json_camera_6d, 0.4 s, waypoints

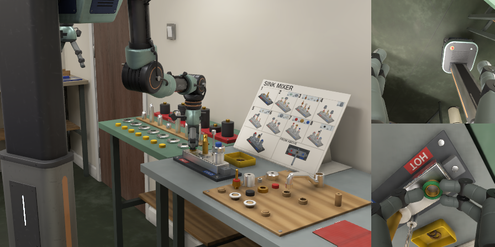R 27 90 1663, 0 97 24, 4 -24 97, 20, tips 0 -21 130, 12 16 131, -12 16 131. L -475 -245 1865, 0 97 24, 87 12 -48, 126, tips 0 75 145, 12 -74 147, -12 -74 147. Base. Camera 531, 0 -97 -24
{"right": {"position": [0.027, 0.090, 1.663], "rotation": [-0.999, -0.008, 0.039, 0.040, -0.238, 0.971], "gripper": 0.020, "thumb": [0.000, -0.021, 0.130], "index": [0.012, 0.016, 0.131], "middle": [-0.012, 0.016, 0.131]}, "left": {"position": [-0.475, -0.245, 1.865], "rotation": [0.499, -0.208, 0.842, 0.867, 0.117, -0.485], "gripper": 0.126, "thumb": [0.000, 0.075, 0.145], "index": [0.012, -0.074, 0.147], "middle": [-0.012, -0.074, 0.147]}, "base": [0.000, 0.000, 0.000]}

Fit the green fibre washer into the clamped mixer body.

{"right": {"position": [0.027, 0.090, 1.663], "rotation": [-0.999, -0.009, 0.039, 0.040, -0.238, 0.970], "gripper": 0.017, "thumb": [0.000, -0.020, 0.129], "index": [0.012, 0.016, 0.130], "middle": [-0.012, 0.016, 0.130]}, "left": {"position": [-0.475, -0.245, 1.865], "rotation": [0.499, -0.208, 0.841, 0.867, 0.117, -0.485], "gripper": 0.126, "thumb": [0.000, 0.075, 0.145], "index": [0.012, -0.074, 0.147], "middle": [-0.012, -0.074, 0.147]}, "base": [0.000, 0.000, 0.000]}
